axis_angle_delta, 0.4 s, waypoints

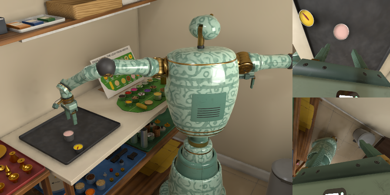R 339 -389 92, 0 0 -100, 0 -100 0, 110. L 24 737 116, 0 -2 -100, 80 60 -1, 69. Base. Camera -1391 405 994, 88 -6 -47, -8 -100 -3

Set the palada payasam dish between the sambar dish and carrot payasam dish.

right position: 0.0 0.0 0.0
left position: -2.6 2.7 -2.1; rotation: 0.75 0.66 -0.04 1.1
base: 0.0 0.0 0.0
